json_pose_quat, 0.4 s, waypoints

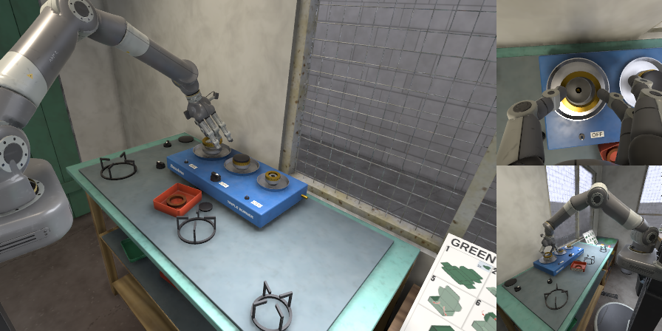R 747 281 1029, 37 -3 -93, -1 -100 3, 56, tips 0 -35 176, 30 95 176, 0 44 178, -30 96 176. Base. Camera 125 -688 1515, 57 66 -48, 77 -63 5
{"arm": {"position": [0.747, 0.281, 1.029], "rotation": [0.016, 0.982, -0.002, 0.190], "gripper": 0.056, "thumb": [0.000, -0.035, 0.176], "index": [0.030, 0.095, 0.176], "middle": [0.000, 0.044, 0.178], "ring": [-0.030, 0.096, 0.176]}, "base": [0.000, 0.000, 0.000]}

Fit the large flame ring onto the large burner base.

{"arm": {"position": [0.746, 0.282, 1.021], "rotation": [0.016, 0.982, -0.001, 0.191], "gripper": 0.041, "thumb": [0.000, -0.024, 0.173], "middle": [0.000, 0.025, 0.174]}, "base": [0.001, 0.000, 0.000]}
